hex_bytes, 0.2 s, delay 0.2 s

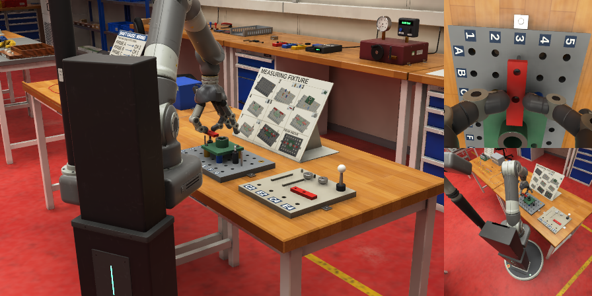R -59 578 1924, -3 100 -2, 83 4 55, 14, tips 0 -22 159, 30 106 172, 0 15 160, -30 96 176. Base. Camera 674, -1 32 95, 100 3 0

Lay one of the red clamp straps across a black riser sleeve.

7F880585A800800800FFF800800800800800800800800800800800800800800800
